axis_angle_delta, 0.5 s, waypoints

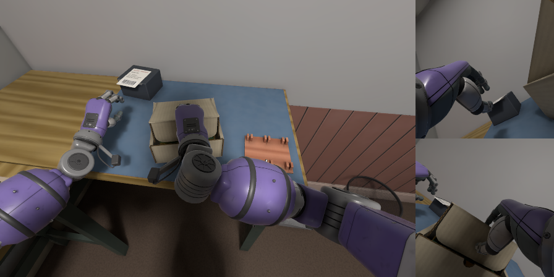R 477 -1 139, 69 0 -73, 73 -1 69, 26, tips 15 19 124, 15 75 125, 6 44 72, -10 40 65. L 602 206 118, 87 -19 -46, -44 13 -89, 25, tips 15 -25 124, 23 -65 125, 6 -65 124, -10 -40 65. Base. Camera 99 -10 495, 66 -9 -75, -13 -99 0

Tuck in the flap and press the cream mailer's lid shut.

right position: -0.2 0.0 -0.4; rotation: -0.11 -0.99 -0.02 1.4; gripper: 2.2; thumb: 0.0 0.3 0.0; index: 0.0 -0.2 0.0; middle: 0.0 0.0 -0.4; ring: 0.0 0.1 -0.5
left position: 2.8 1.2 -2.2; rotation: -0.34 0.91 0.22 2.9; gripper: 2.6; thumb: 0.0 -0.1 0.0; index: 0.1 -0.2 0.1; middle: 0.0 -0.2 0.1; ring: 0.0 -0.1 0.1
base: 0.0 0.0 0.0
